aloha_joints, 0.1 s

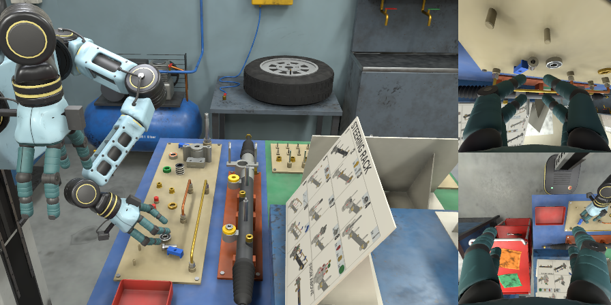R joints 29 121 -4 123 -52 97 116, 308 -362 411, 0 0 -100, 0 100 0, 112, tips 19 -66 131, 19 66 131, -19 66 131, -19 -66 131. L joints 80 -16 -128 98 -134 98 -121, 364 -32 63, 70 26 -66, -34 94 0, 25, tips 18 20 131, 19 -20 131, -19 -21 131, -19 21 131. Torso joints 864. Base. Camera 594 -893 757, -5 88 -47, 100 6 0
[1.393, -0.284, -2.242, 1.708, -2.347, 1.713, -2.113, 0.22, 0.018, 0.020, 0.131, 0.019, -0.020, 0.131, -0.019, -0.021, 0.131, -0.019, 0.021, 0.131, 0.510, 2.106, -0.072, 2.149, -0.909, 1.690, 2.030, 1.00, 0.019, -0.066, 0.131, 0.019, 0.066, 0.131, -0.019, 0.066, 0.131, -0.019, -0.066, 0.131, 0.864, 0.000, 0.000, 0.000]

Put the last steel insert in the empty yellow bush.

[1.365, -0.279, -2.266, 1.722, -2.428, 1.711, -2.138, 0.22, 0.018, 0.021, 0.131, 0.019, -0.020, 0.131, -0.019, -0.020, 0.131, -0.019, 0.021, 0.131, 0.509, 2.107, -0.070, 2.148, -0.908, 1.691, 2.029, 1.00, 0.019, -0.066, 0.131, 0.019, 0.066, 0.131, -0.019, 0.066, 0.131, -0.019, -0.066, 0.131, 0.864, 0.000, 0.000, 0.000]
